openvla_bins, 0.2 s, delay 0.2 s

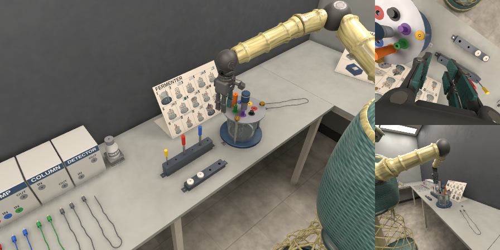R 164 -90 1293, 3 73 69, -62 55 -55, 35. Base. Camera 1112, -3 -73 -68

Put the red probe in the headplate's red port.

94 146 122 127 117 117 79 128 128 128
